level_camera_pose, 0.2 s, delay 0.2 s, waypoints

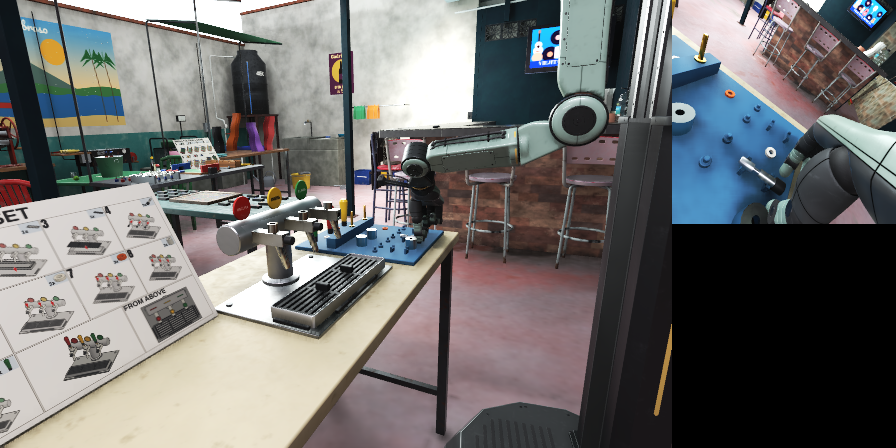R 238 328 1097, 0 100 0, 48 0 88, 19, tips 19 29 148, 20 83 150, 8 53 90, -13 48 79. Base. Camera 1149, -1 25 97, 100 4 0
R560582524500600500548500588019t500500500i500500500m500500500r500500500 B500500500

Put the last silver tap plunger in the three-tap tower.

R560583524500600500548500588019t501502500i500498500
